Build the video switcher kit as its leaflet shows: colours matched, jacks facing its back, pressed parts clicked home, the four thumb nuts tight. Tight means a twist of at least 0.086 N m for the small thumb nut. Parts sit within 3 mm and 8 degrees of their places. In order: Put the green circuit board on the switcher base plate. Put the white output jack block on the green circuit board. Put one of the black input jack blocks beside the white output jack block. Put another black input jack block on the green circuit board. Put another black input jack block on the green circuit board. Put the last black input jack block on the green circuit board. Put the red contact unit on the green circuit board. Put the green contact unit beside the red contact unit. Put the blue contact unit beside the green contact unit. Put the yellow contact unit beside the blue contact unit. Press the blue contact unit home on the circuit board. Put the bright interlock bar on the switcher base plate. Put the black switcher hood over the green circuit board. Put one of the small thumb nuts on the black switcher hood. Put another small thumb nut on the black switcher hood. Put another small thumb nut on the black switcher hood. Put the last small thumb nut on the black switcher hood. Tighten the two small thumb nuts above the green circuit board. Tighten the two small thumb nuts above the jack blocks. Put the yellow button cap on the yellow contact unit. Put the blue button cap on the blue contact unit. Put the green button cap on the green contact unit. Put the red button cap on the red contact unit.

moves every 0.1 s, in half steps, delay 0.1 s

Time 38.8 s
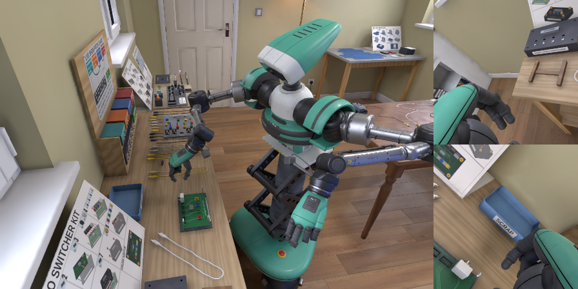C532 R460677471498600503406499467016t515525624i515568625m506544569r490541560l478540554e479631567 L553652371500600500561500580022t515472624i524435625m507435625r490460566l479461559e652598408

R488500616502464499500m500500502r500499505l501499504
R489500614501464497500i499500500m500500502
R489502614499464498500l500500502
R491500613499464498500m500500502r500500501
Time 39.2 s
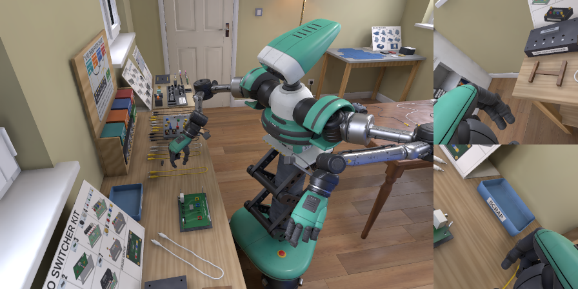C532 R458677492497600502416499446016t515525624i515568625m506543571r490540565l479539558e485627590 L553651371500600500561500580022t515472624i524435625m507435625r490460566l479461559e652598408

R494500614501464497500m500500502
R496500614502466499500
R500502616502466499500
R504502614501464497500
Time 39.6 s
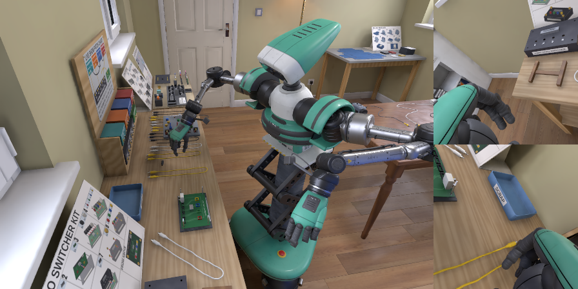C532 R457677519497600502435500424016t515525624i515569625m506543574r490540566l479539559e507615617 L553651371500600500561500580022t515472624i524435625m507435625r490460566l479461559e652598408

R506500615499464498500
R508500616499464498500e582468538
R512502616501466497500
R515502613501464497500
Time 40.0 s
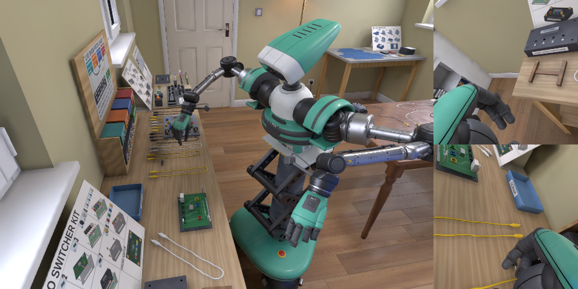C532 R459677543498600500457499410016t515525624i515569625m506543574r490540566l479539559e525607626 L553652371500600500561500580022t515472624i524435625m507435625r490460566l479461559e652598408

R520502613501464497500
R523502611501464497500
R526502611502464496500
R525502614502464496500
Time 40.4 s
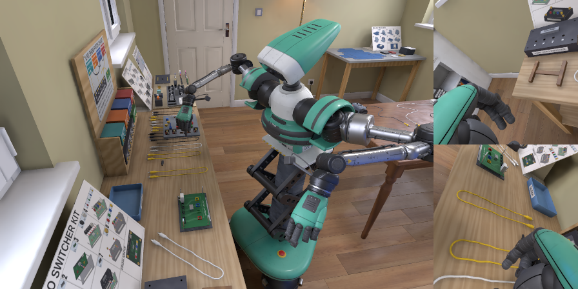C532 R463677567498600500481499402016t515525624i515569625m506543574r490540566l479539559e537605629 L553651371500600500561500580022t515472624i524435625m507435625r490460566l479461559e652598408

R525502614502464496500e525508505
R525504609502464496500e517512503
R522520592502468496500
R516536572502474496500
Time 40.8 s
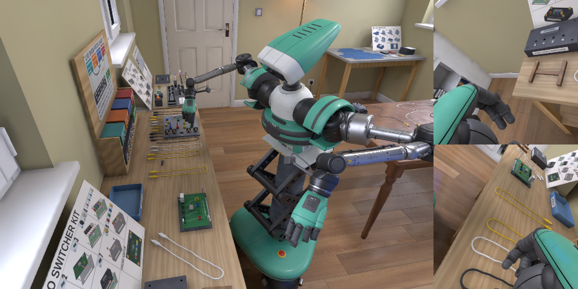C532 R468677587498600500504500400016t515525624i515569625m506543574r490540566l479539559e542606630 L553651371500600500561500580022t515472624i524435625m507435625r490460566l479461559e652598408

R510546542
R504546517
R502530503502498499500
hold
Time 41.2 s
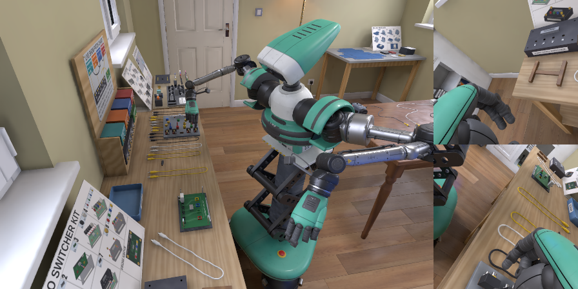C532 R470686597499600500515500401016t515525624i515569625m506543574r490540566l479539559e539608629 L553651371500600500561500580022t515472624i524435625m507435625r490460566l479461559e652598408

hold
hold
R501512497
R501526497499502498500
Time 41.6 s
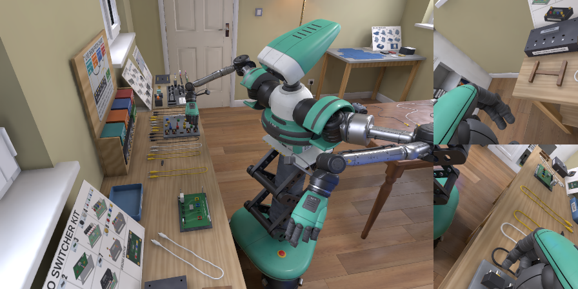C532 R470687597500600500516500401016t515525624i515569625m506543574r490540566l479539559e539608629 L553651371500600500561500580022t515472624i524435625m507435625r490460566l479461559e652598408

R502528499
R502522499
R502512499
R500504500
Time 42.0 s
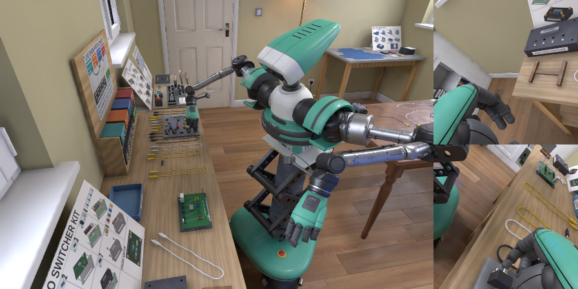C532 R471693597500600500515500401016t515525624i515569625m506543574r490540566l479539559e537609629 L553651371500600500561500580022t515472624i524435625m507435625r490460566l479461559e652598408

hold
R500500500
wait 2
Rt500505500i500496500
hold
Rt500505500i500496500
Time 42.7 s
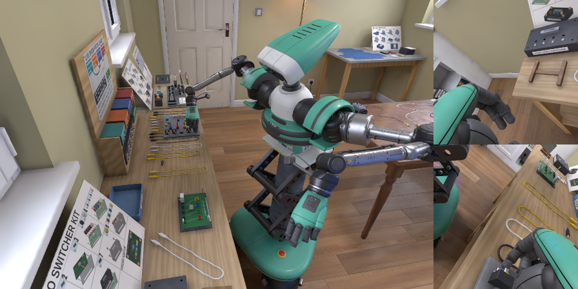C532 R471693597500600500515500401011t515528624i515566625m506543574r490540566l479539559e537609629 L553651371500600500561500580022t515472624i524435625m507435625r490460566l479461559e652598408

Rt500504500i501496500
Rt500504500i501496500
Rt500499500i500498500
Rt500505499i500496499r500500499
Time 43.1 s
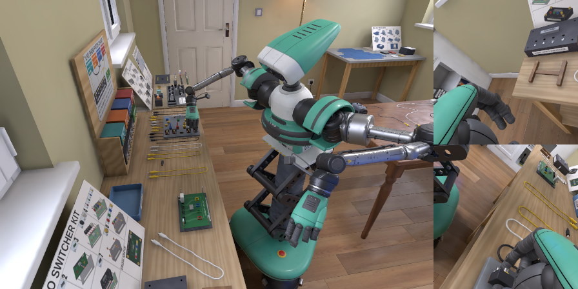C532 R471693597500600500515500401008t515530625i516564626m506543574r490540566l479539559e537609629 L553651371500600500561500580022t515472624i524435625m507435625r490460566l479461559e652598408

Rt501510497i501490497m500500497r500500497l501501498
Rt501515495i502487495
Ri502487496m500500497r500500497l501500497
R500492500t501514496i502487496m500500497r500500497l500500497
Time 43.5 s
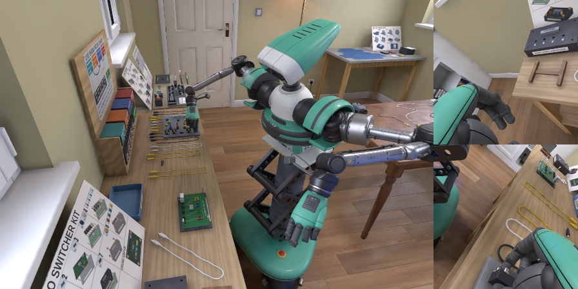C532 R471693597500600500515500401006t515532624i515563625m506543571r490540563l479540557e537609629 L553651371500600500561500580022t515472624i524435625m507435625r490460566l479461559e652598408

R500480500m500500497r500500497
R500468500m500500497r500500497l500500498
R500464500m500500497r500500497l500501498
R500470500
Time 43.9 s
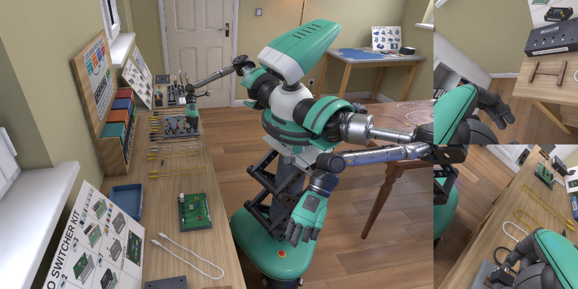C532 R471687597500600500515500401006t515532624i515563625m507543567r490540559l479540554e539608629 L553651371500600500561500580022t515472624i524435625m507435625r490460566l479461559e652598408

R500484500m500500497r500501498l500501498
hold
hold
Rm500501498r499501498l500501498
hold
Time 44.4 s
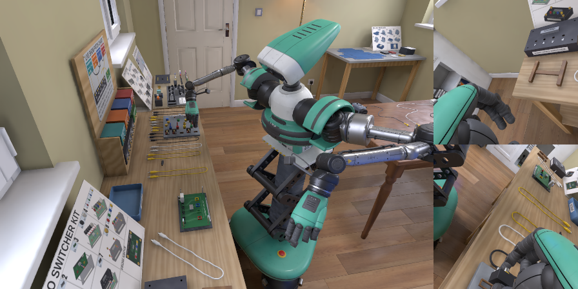C532 R471685597500600500515500401006t515532624i515563625m507543565r490541558l478541552e539607629 L553651371500600500561500580022t515472624i524435625m507435625r490460566l479461559e652598408

R500486500
R501460497m500501499r500502499
R496448476500506500500
R489452442500516500500
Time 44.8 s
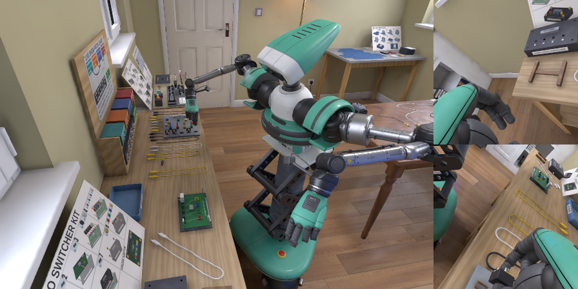C532 R470679595500600500513500401007t515532624i515563625m507545563r490543555l478542551e541606629 L553651372500600500561500580022t515472624i524435625m507435625r490460566l479461559e652598408

R481468413500526500500
R479486396498532501500
R477496389498534501500
R479500388498534501500
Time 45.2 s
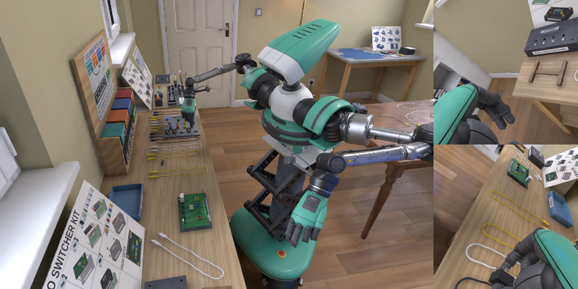C532 R466675575500600500492500400007t515532624i515563625m507545562r490543555l478542551e539605629 L553651371500600500561500580022t515472624i524435625m507435625r490460566l479461559e652598408

R478500387498534501500
R479500386498534501500
R479500386499534503500e446510489
R482500386499534503500
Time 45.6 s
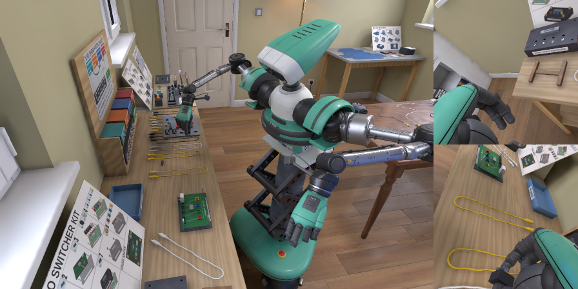C532 R461675551500600501468501405007t515532624i515563625m507545562r490543555l478542551e528606627 L553651371500600500561500580022t515472624i524435625m507435625r490460566l479461559e652598408

R486498385498534501500
R490498383498534501500
R491498382499534503500
R492500384499534503500
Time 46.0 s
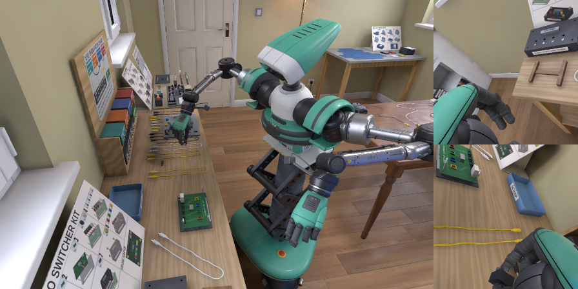C532 R459675527500600501446501416007t515532624i515563625m507545562r490543555l478542551e512612620 L553651371500600500561500580022t515472624i524435625m507435625r490460566l479461559e652598408

R495500384498536504500
R498498385498536504500
R502498384499536503500e413548402
R505498385500536500500
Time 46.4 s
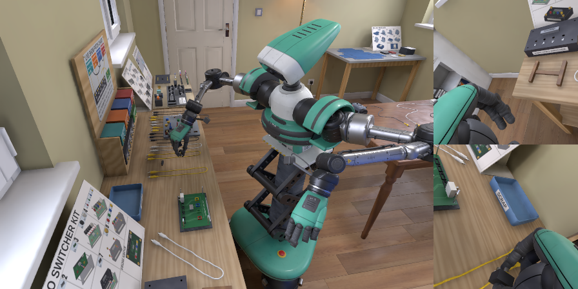C532 R458675503500600500426500433007t515532624i515563625m507545562r490543555l478542551e493623603 L553651371500600500561500580022t515472624i524435625m507435625r490460566l479461559e652598408

R508500385501534502500
R511500386501534502500
R512500384501534502500
R515500385501534502500e469522356
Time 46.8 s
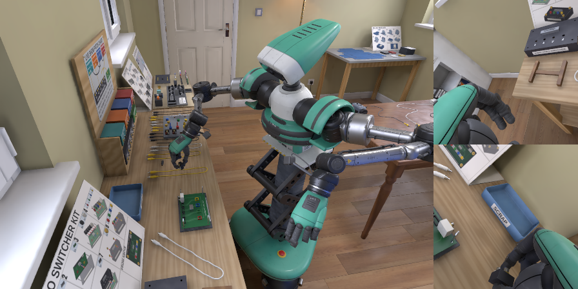C532 R460675479500600501412500453007t515532624i515563625m507545562r490543555l478542551e481631576 L553651371500600500561500580022t515472624i524435625m507435625r490460566l479461559e652598408

R515500385501534502500e484512353
R515500385499534503500e498508353
R515508395499532503500
R512524412501528502500
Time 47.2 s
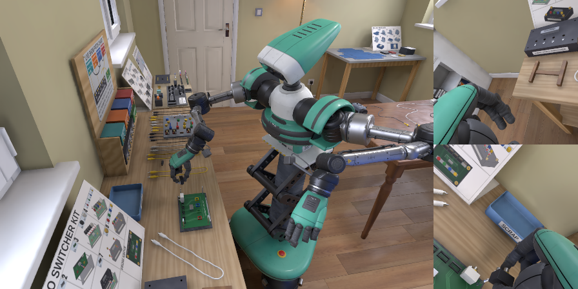C532 R464676455499600501403500476007t515532624i515563625m507545562r490543555l478542551e480634546 L553652371500600500561500580022t515472624i524435625m507435625r490460566l479461559e652598408

R508536438500518500500
R504546468500508500500
R499538491
R498520501
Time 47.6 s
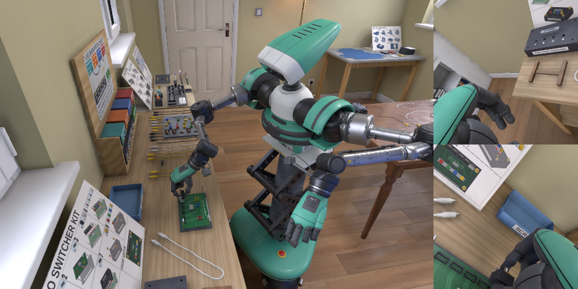C532 R465684446500600502401500485007t515532624i515563625m507545562r490543555l478542551e483637535 L553652371500600500561500580022t515472624i524435625m507435625r490460566l479461559e652598408

R501504502498500501500
hold
hold
R497510502
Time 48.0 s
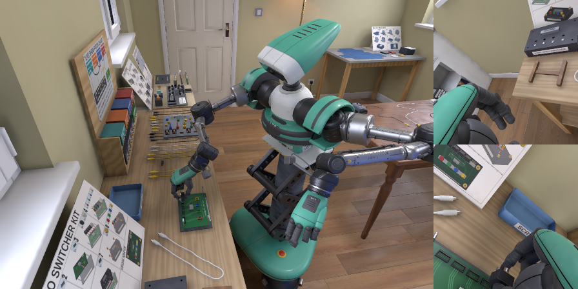C532 R465685446499600501401499485007t515532624i515563625m507545562r490543555l478542551e484638535 L553651371500600500561500580022t515472624i524435625m507435625r490460566l479461559e652598408

R495522503
R498526501
R503524498e502504496
R502516499
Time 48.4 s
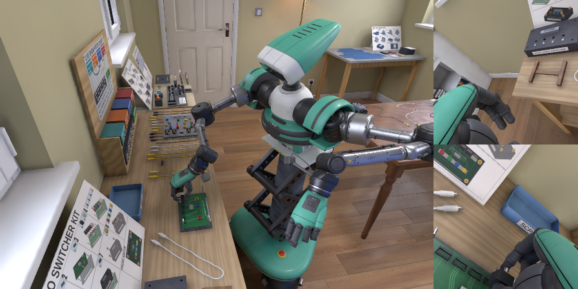C532 R464690446499600502401499484007t515532624i515563625m507545562r490543555l478542551e484639536 L553652371500600500561500580022t515472624i524435625m507435625r490460566l479461559e652598408

R498510501
R497506502
R497506502
R498506501
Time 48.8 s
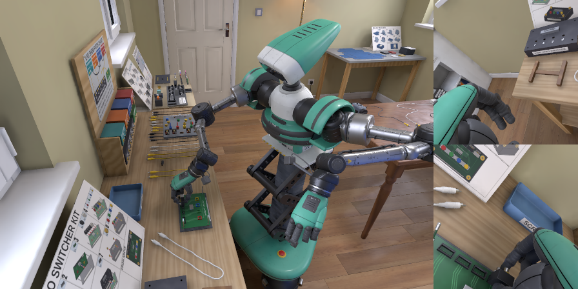C532 R464691447499600501401499485007t515532624i515563625m507545562r490543555l478542551e484640536 L553651371500600500561500580022t515472624i524435625m507435625r490460566l479461559e652598408

R500508500
R502506499
hold
hold
R501510502t503517495i503483495m500500501r500500501
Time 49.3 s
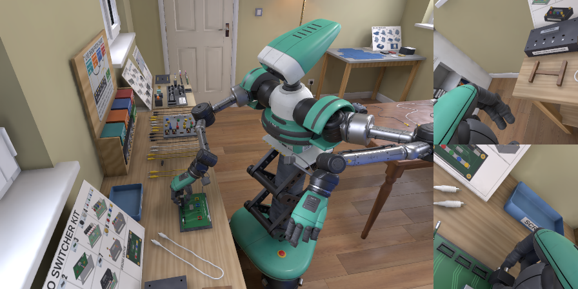C532 R464692447499600501401499485007t515532624i515563625m507545562r490543555l478542551e484640536 L553651371500600500561500580022t515472624i524435625m507435625r490460566l479461559e652598408

R501516502t504527489i505474489l500500501
R501520502t504530487i505471487
R501522502t504530487i506470487
R501524502
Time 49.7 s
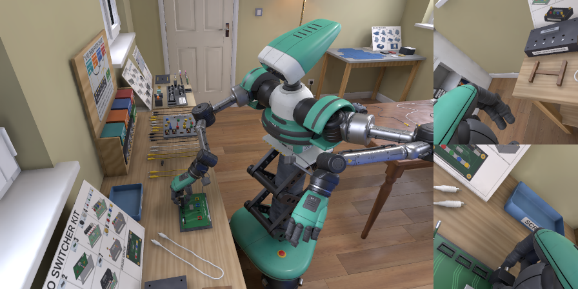C532 R464693447498600501401499485005t515533624i516563625m507545563r490543556l478542551e485641536 L553651372500600500561500580022t515472624i524435625m507435625r490460566l479461559e652598408

Rr500500499l501500499
R501516502
R501510502
R501504502
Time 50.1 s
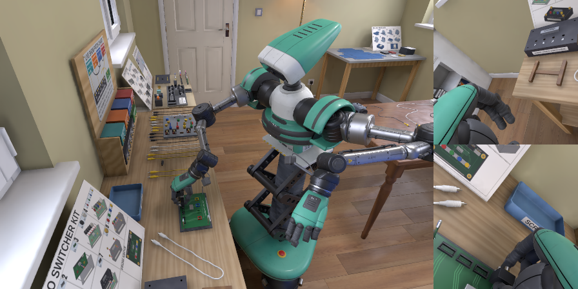C532 R464693447498600501401499485005t515534624i515563625m507545563r490543556l478542551e485641536 L553652372500600500561500580022t515472624i524435625m507435625r490460566l479461559e652598408

R501498502
R501496502
R500494500
R500494500
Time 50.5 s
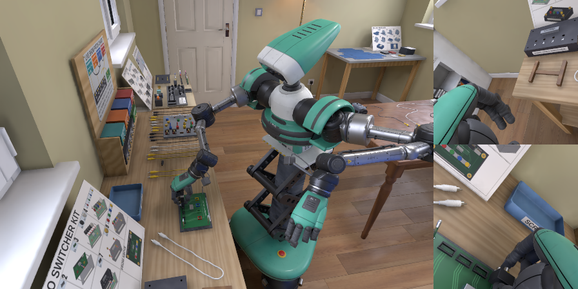C532 R464693447499600502401499484005t515533624i515562625m507545563r490543556l478542550e484641536 L553652371500600500561500580022t515472624i524435625m507435625r490460566l479461559e652598408

hold
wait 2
R500500500t501516495i502484495
R500502500t500501500i500499500
Rt500499500i500501500
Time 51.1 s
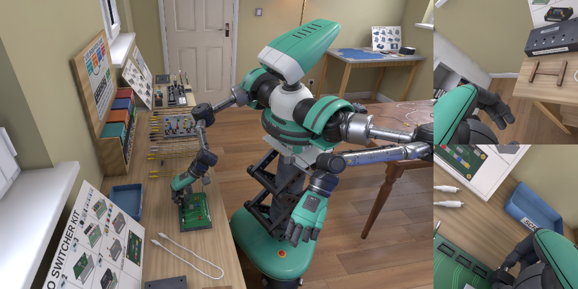C532 R464692447499600501401499485006t515533624i515563625m507545563r490543556l478542550e484640536 L553651371500600500561500580022t515472624i524435625m507435625r490460566l479461559e652598408

R501496502t500499500i500501500
R501474502t500499499i500502499
R499450503t500498500i500502500
R497432517500496500500t500494500i500505500m500498503r500498504l500498502e483468517
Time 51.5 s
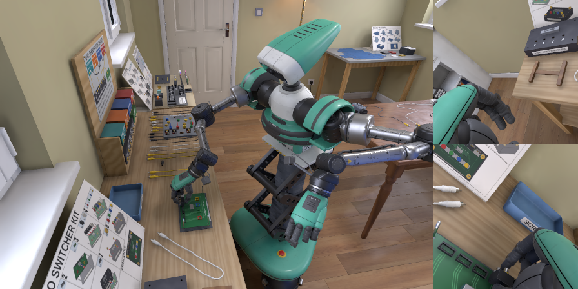C532 R464689447499600501401499484011t515530624i515565625m507545563r490543556l478542550e484639536 L553651371500600500561500580022t515472624i524435625m507435625r490460566l479461559e652598408

R493430536500490500500m500500504r500499504l500498505
R486452568500480500500t500496500i500502500m500498507r500498507l500499504
R482478593502472499500t500499500m500499507l501499506
R479494607502468499500i500499500m499500505r500500504
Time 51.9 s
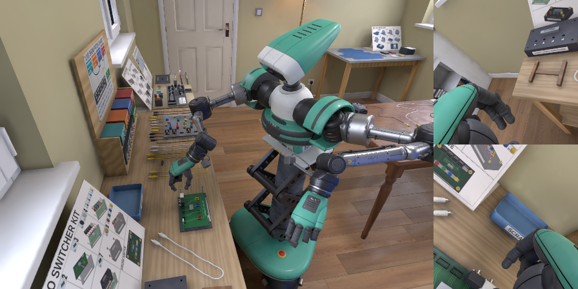C532 R462677457498600501403499474017t515525624i515570625m507543569r490541561l478540555e479634552 L553652371500600500561500580022t515472624i524435625m507435625r490460566l479461559e652598408

R480500609500466500500m500500502r500500502l501499504e502482637
R480502609500466500500m500500502r500500502e515476638
R479500607500468500500m500500502l500500501e529472633
R480500609502468499500r500499501
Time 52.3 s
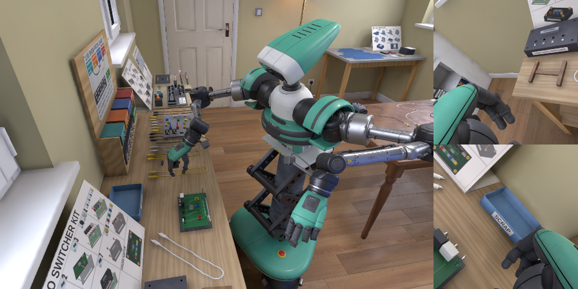C532 R458677477498600501411499454016t515525624i515569625m507543573r490541565l479539559e480631574 L553651371500600500561500580022t515472624i524435625m507435625r490460566l479461559e652598408

R481500610502466499500
R484502611501466497500r500500501
R486500610499468498500
R489500610500468500500
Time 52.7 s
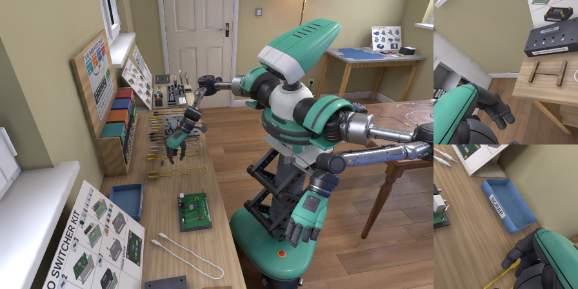C532 R454677503499600501427499432016t515525624i515569625m506543574r490540566l479539560e494622605 L553652371500600500561500580022t515472624i524435625m507435625r490460566l479461559e652598408

R493500609500466500500
R496500610501466497500
R496500610501468497500
R499502610502468499500
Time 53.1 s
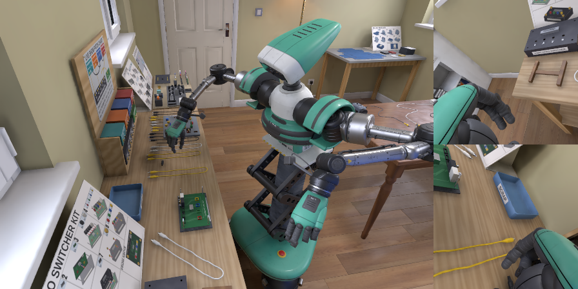C532 R453677526499600500445499416016t515525624i515569625m506543574r490540566l479539560e510613619 L553651371500600500561500580022t515472624i524435625m507435625r490460566l479461559e652598408

R501502611502466499500e562470533
R506502610502466499500e557480526
R509502611501466497500e551488521
R513502610501466497500
